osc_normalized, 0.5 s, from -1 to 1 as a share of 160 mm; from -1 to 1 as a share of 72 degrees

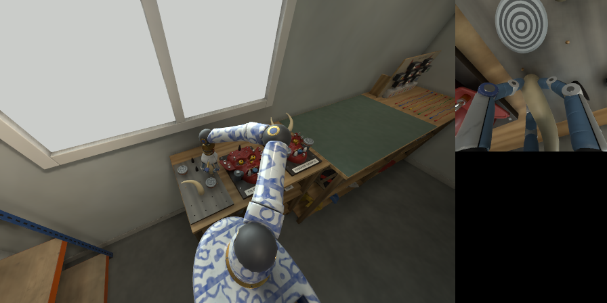R 532 -70 893, 0 0 -100, 88 47 0, 26, tips 0 -21 146, 18 11 146, -18 10 146. Base. Camera 10 112 1611, 60 -34 -72, -49 -87 0

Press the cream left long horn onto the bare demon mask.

[0.010, -0.088, 0.311, 0.000, 0.000, 0.060, 0.85, 0.000, 0.000, 0.000, 0.000, 0.000, 0.000, 0.000, 0.000, 0.000, 0.000, 0.000, 0.000]
